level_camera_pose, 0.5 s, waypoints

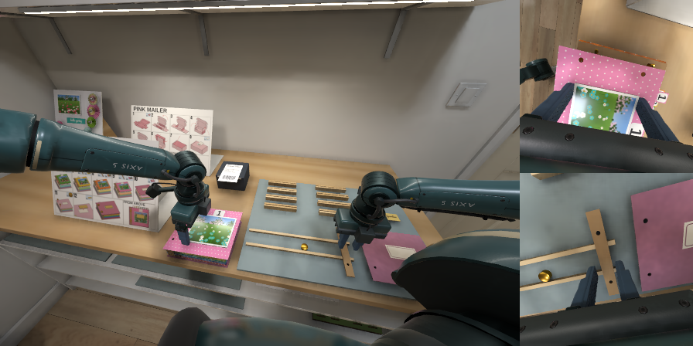R 250 455 267, 1 100 0, 99 -1 -16, 28. L -189 422 308, -17 99 3, 17 -1 99, 94. Base. Camera 510, 0 61 80, 100 0 0
R562614317501600500599499484028 L453606327483599503517499599094 B500500500

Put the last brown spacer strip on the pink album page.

R562621316500600500599500485028 L449607332483599503517499598085
